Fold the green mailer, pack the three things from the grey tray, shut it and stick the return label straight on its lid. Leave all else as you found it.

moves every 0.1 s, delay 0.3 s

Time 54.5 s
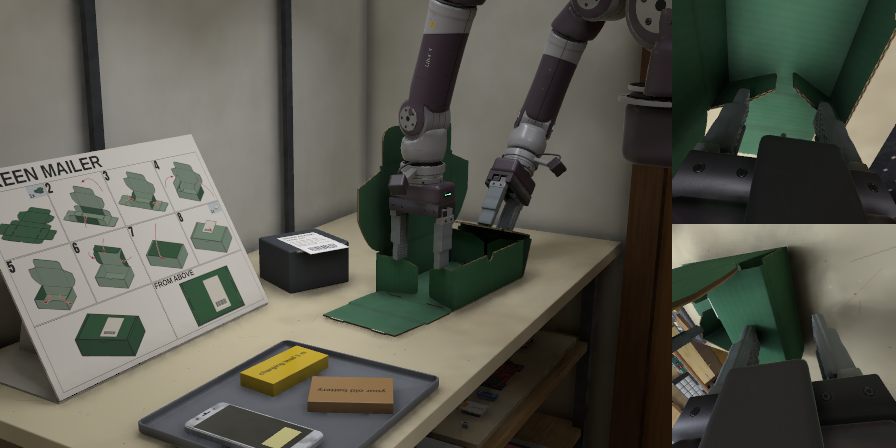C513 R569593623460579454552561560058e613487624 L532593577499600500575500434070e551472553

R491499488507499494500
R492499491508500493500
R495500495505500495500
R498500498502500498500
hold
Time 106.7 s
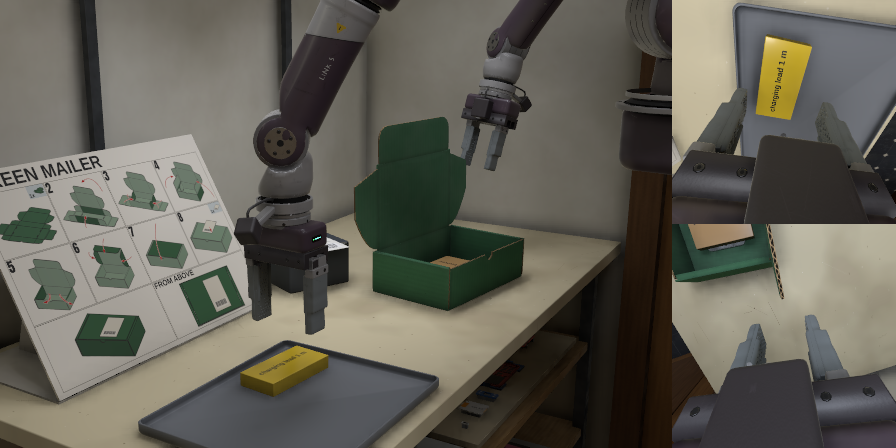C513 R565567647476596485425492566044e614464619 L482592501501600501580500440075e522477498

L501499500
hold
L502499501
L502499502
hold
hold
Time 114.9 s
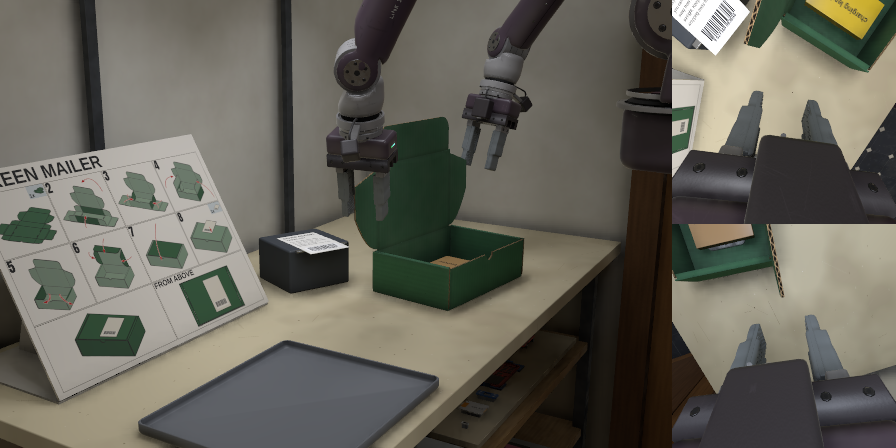C513 R566567648476596485425492566044e614464619 L506569565508597524587505452044e539460528

L503498512
hold
hold
hold
R491499491502500495500 L507499509495500501500
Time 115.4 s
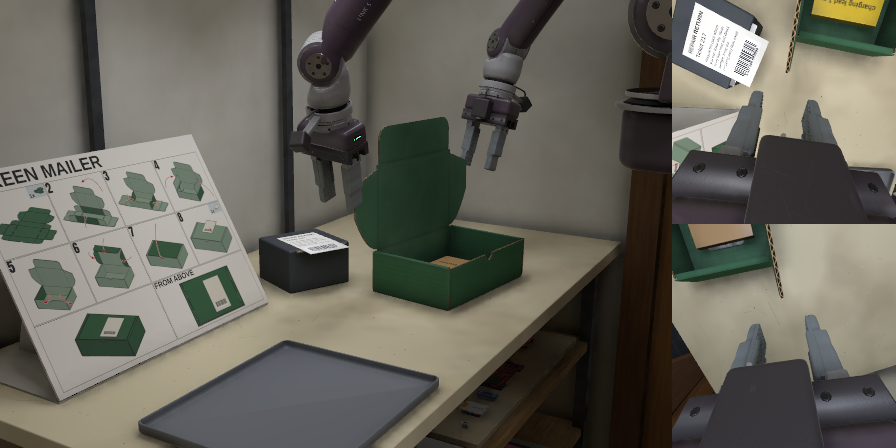C513 R566567648476596485425492566044e614464619 L501567573512596526575509435044e537464531

R483499483504500490496 L514499518489500502496
R483499482503499488500 L515499519488499501500
R487499484501500489484 L513499516490499500484
R493499490501500493500 L509499509493500500500
R497499495502500497476 L505499503496500501476
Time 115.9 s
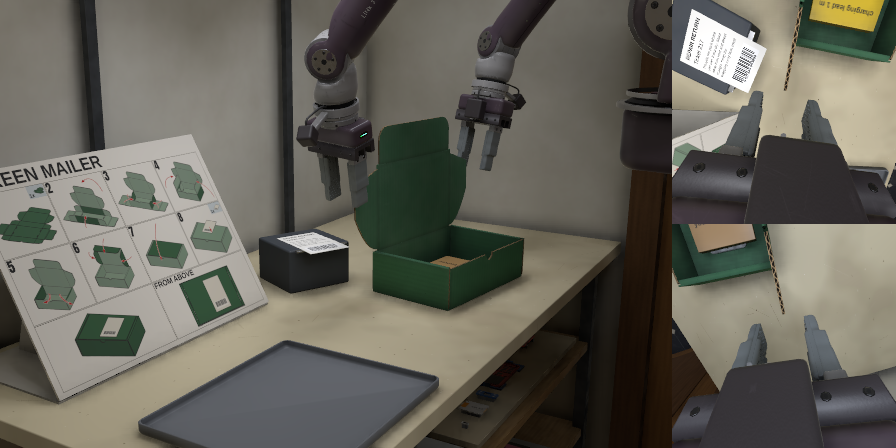C513 R562567644483598487425495566040e610464616 L504567576510598519575505435040e540464536

hold
hold
hold
R501499498500501500500 L502499500500499500500
R503499496500507500500 L504499498500493500500
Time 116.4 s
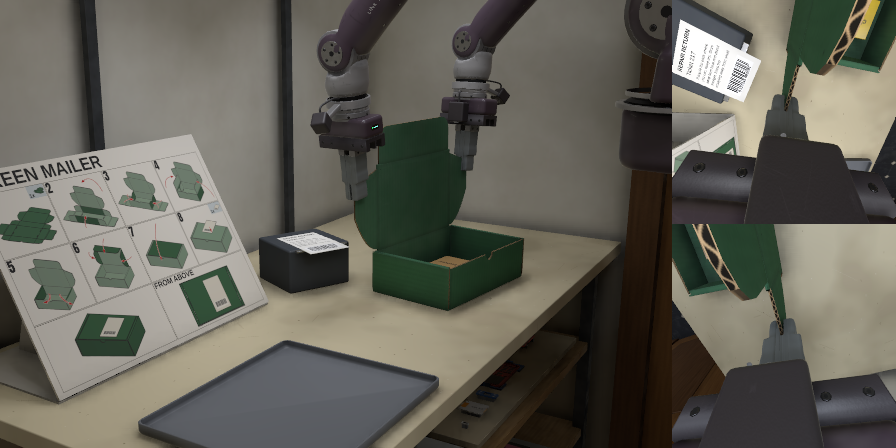C513 R558567640493599490425502566002e605466612 L507567581509599508576498435002e542465541

R505498494500516499500 L507499496500485501500
R507498490500526499500 L511498495500474501500
R508498486501534499500 L515498494499466500500
R508498483500540499500 L518498496499461500500
R507498482500542499500 L519498497499458500500
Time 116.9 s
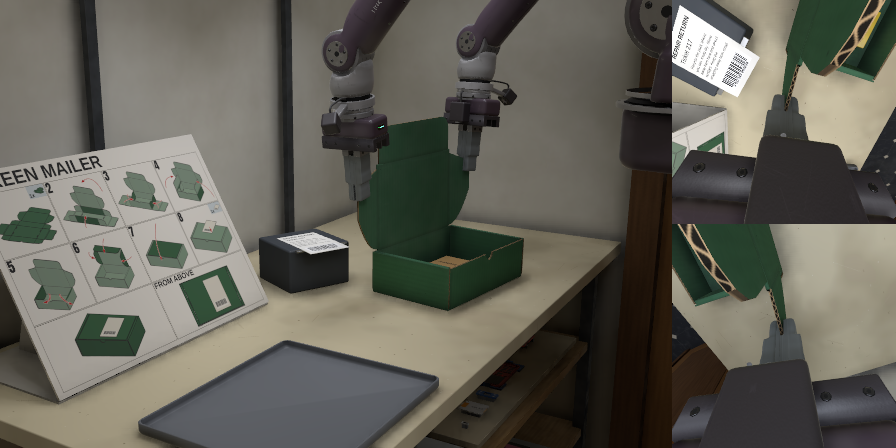C513 R560567638491599492440501580002e606463611 L509567579507599510588499453002e544462540

R504499481500542498500 L519499500499458500500
R502499482500541498500 L518499502499459500500
R499499483500540499500 L517499504500460500500
R497499483500540499500 L516499506500460500500
R495499484500541499500 L514499508500460500500
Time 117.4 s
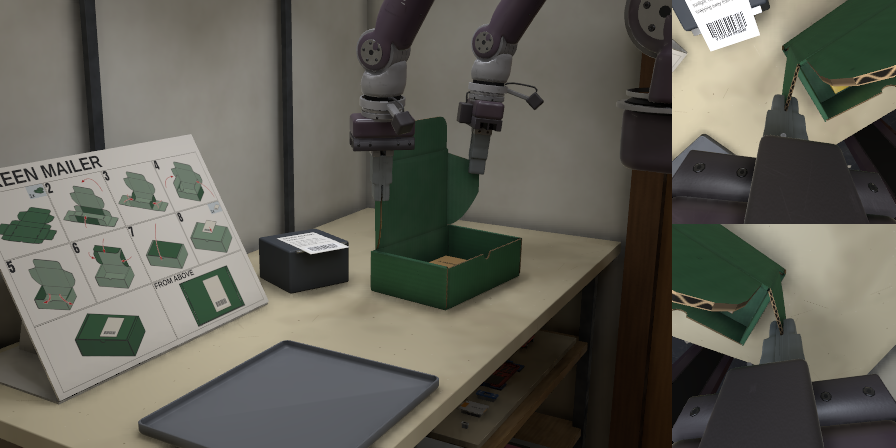C513 R562567630489599501511501599002e606457604 L518566579498599510597499525002e551456541

R493499486500541499500 L513499510500460500500
R492499489500538499500 L510499510500462500500
R493499491500532499500 L507499509500468500500
R496499495500520500500 L504499504500480500500
hold
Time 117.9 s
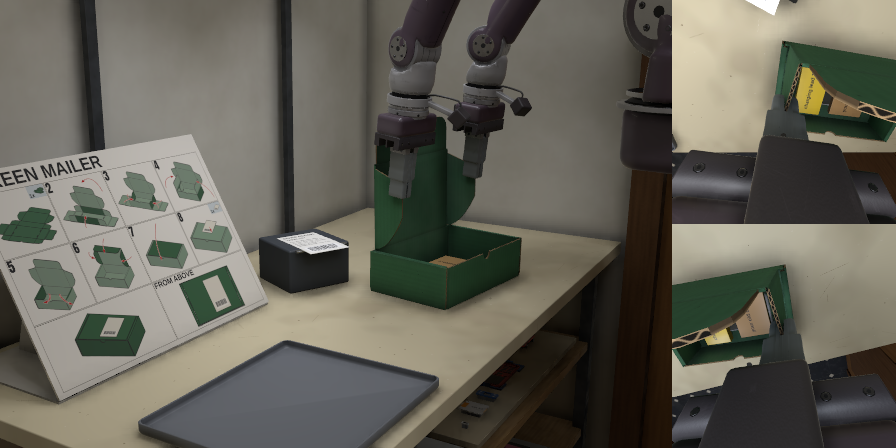C513 R558566622493599508569500572002e603456598 L525566583492599506563500578002e556454545

hold
hold
R506499503500493500500 L498499494500506500500
R509499506500484500524 L496498491500516500524
R511494508500477500500 L493494489500523500500
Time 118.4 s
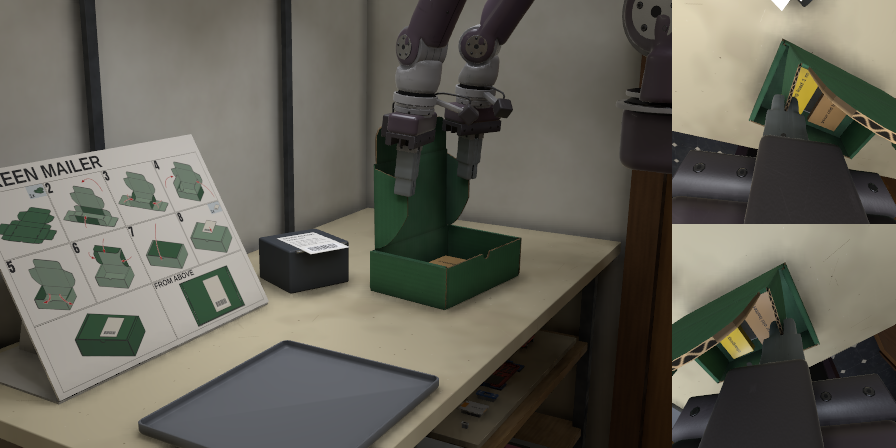C513 R556566620494599509583500556002e601457595 L526566585491599504544500590002e558455548

R510488509500475500500 L493488488500525500500
R508477511500483500500 L491477489501515499500
R508470512500491501540 L489470489501500498534
R507476515501487503540 L486476490501485494500
R505487518501478506514 L485488490502474491500
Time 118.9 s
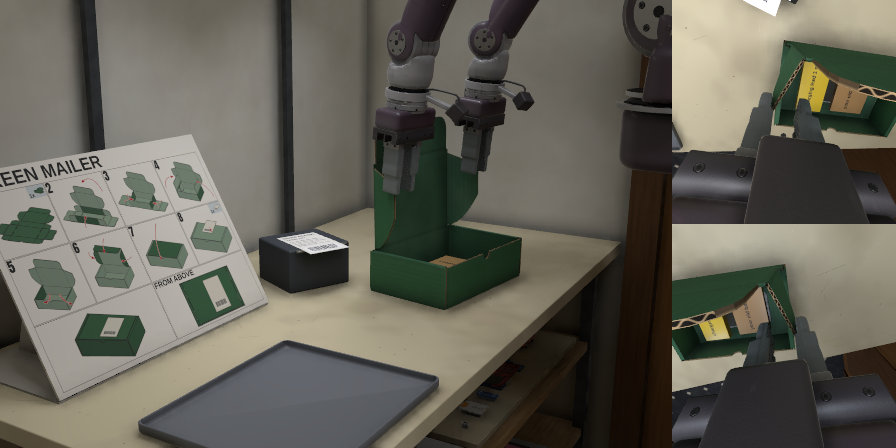C513 R560562625491599506558500582026e606452598 L522561580493599508572499569026e556451542

R503496521502473507500 L483497492502469489500
R503499522502472507500 L482500493503469489500
R504500522502471508500 L483500492503469488500
R504499521502471508500 L484499491503469489500
R505499520503471508500 L484500491503469489500
